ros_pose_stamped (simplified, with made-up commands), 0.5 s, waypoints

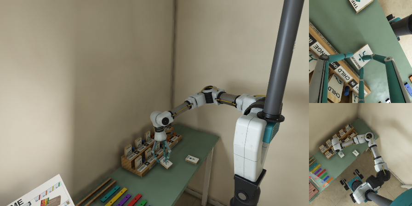R 526 -45 57, -19 -1 -98, -53 84 10, 43, tips 0 -35 199, 11 6 195, -29 21 199. Base. Camera -147 762 847, 64 -68 -35, -73 -68 0
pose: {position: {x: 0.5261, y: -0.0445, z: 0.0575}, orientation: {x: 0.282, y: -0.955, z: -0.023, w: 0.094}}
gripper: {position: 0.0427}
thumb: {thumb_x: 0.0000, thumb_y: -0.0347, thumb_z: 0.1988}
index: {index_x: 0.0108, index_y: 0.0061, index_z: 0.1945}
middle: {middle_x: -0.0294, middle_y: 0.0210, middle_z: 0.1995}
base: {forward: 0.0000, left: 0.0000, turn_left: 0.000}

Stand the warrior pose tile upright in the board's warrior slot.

pose: {position: {x: 0.5632, y: -0.1000, z: 0.0876}, orientation: {x: 0.300, y: -0.948, z: 0.017, w: -0.104}}
gripper: {position: 0.0273}
thumb: {thumb_x: 0.0000, thumb_y: -0.0194, thumb_z: 0.1959}
index: {index_x: 0.0098, index_y: 0.0062, index_z: 0.1944}
middle: {middle_x: -0.0165, middle_y: -0.0011, middle_z: 0.1945}
base: {forward: -0.0002, left: 0.0001, turn_left: 0.000}
